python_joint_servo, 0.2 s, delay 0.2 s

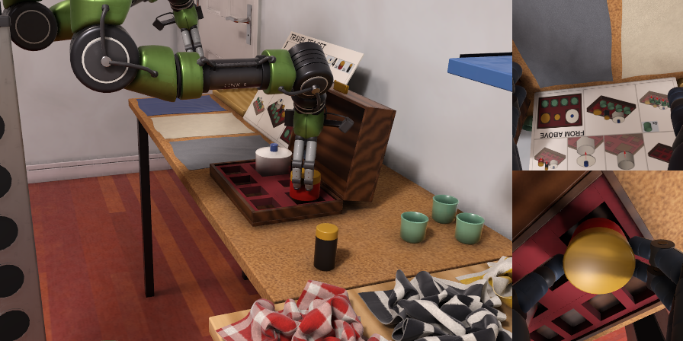R joints 19 -11 101 36 -73 113, 427 -272 851, 0 0 -100, -73 -69 0, 52, tips 0 -35 145, 12 35 146, -12 34 147. L joints -7 -9 124 -31 -85 -113, 470 218 998, 22 -13 -97, 50 87 0, 126, tips 0 75 145, 12 -74 147, -12 -74 147. Torso joints 741. Base. Camera -286 -1079 1263, 55 75 -35, 81 -58 3
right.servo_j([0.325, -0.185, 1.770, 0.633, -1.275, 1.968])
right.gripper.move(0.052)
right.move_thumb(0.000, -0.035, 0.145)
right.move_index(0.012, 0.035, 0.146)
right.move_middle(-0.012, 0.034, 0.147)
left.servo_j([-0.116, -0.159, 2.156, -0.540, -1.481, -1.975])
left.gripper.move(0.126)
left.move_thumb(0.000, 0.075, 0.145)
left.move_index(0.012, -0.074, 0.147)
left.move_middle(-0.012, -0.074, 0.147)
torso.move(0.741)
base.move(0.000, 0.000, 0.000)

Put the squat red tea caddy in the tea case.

right.servo_j([0.326, -0.180, 1.731, 0.640, -1.249, 1.946])
right.gripper.move(0.037)
right.move_thumb(0.000, -0.021, 0.142)
right.move_index(0.012, 0.023, 0.145)
right.move_middle(-0.012, 0.024, 0.145)
